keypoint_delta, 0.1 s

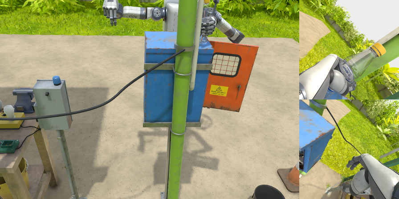R -192 457 1432, 2 100 -2, 5 -2 -100, 49, tips 15 15 124, 24 79 126, 6 79 125, -10 40 66, -21 39 59. L 251 392 1222, -90 -2 -44, -44 3 90, 18, tips 16 -21 123, 21 -59 123, 4 -50 125, -12 -57 121, -27 -92 108. Camera 2029, 2 57 82, 100 -3 0

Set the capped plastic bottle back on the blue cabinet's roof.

R500500500500500505500500496t500500500i501500501m500500500r500500500l501500500 L501508499506500487493500514t495488498i500502499m501504498r500500500l502503501
